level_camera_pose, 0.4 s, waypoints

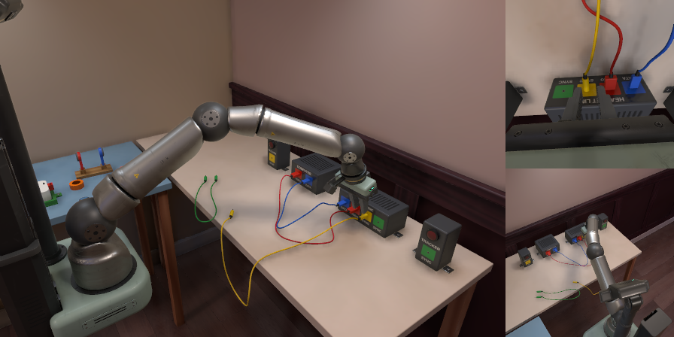R 311 616 929, 29 94 20, -58 0 82, 22. Camera 698, 0 46 89, 100 1 0
R578654482529594520442500582022

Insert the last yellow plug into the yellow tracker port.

R541644490521594528419500559022
